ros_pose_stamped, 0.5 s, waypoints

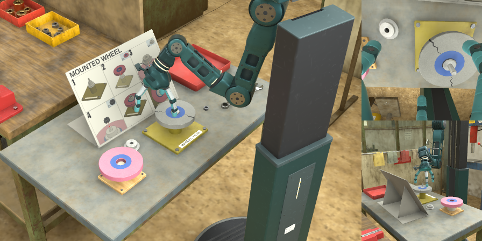R 317 253 164, 0 1 -100, -21 -98 -1, 139, tips 0 -77 153, 67 39 153, -67 39 153. Base. Camera -1026 1017 1392, 64 -41 -65, -53 -85 1
pose: {position: {x: 0.3170, y: 0.2530, z: 0.1638}, orientation: {x: -0.994, y: 0.107, z: -0.001, w: 0.003}}
gripper: {position: 0.1385}
thumb: {thumb_x: 0.0000, thumb_y: -0.0772, thumb_z: 0.1528}
index: {index_x: 0.0673, index_y: 0.0389, index_z: 0.1529}
middle: {middle_x: -0.0673, middle_y: 0.0388, middle_z: 0.1528}
base: {forward: 0.0000, left: 0.0000, turn_left: 0.000}

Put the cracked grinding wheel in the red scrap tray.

pose: {position: {x: 0.3108, y: 0.1824, z: 0.1144}, orientation: {x: -0.994, y: 0.106, z: 0.001, w: -0.002}}
gripper: {position: 0.1478}
thumb: {thumb_x: 0.0000, thumb_y: -0.0839, thumb_z: 0.1528}
index: {index_x: 0.0729, index_y: 0.0419, index_z: 0.1521}
middle: {middle_x: -0.0733, middle_y: 0.0421, middle_z: 0.1520}
